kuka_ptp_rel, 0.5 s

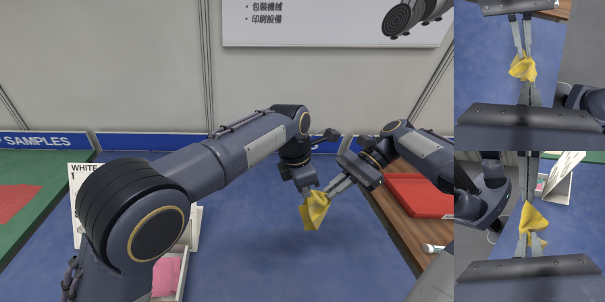R joints 22 29 4 69 18 104 -125, 455 -285 1065, -24 70 -67, 94 34 2, 8. L joints -54 46 -14 63 12 71 -44, 430 -203 1097, 1 -37 -93, -100 -9 2, 1. Torso joints 484. Base. Camera 60 -2 1511, 80 0 -61, 0 -100 0

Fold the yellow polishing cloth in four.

R: PTP_REL {A1 0.59, A2 0.12, A3 -0.47, A4 0.37, A5 2.79, A6 -1.99, A7 3.43}
R: GRIP(5.3)
L: PTP_REL {A1 -0.69, A2 6.43, A3 -2.08, A4 -13.42, A5 -3.58, A6 12.39, A7 3.93}
L: GRIP(0.0)
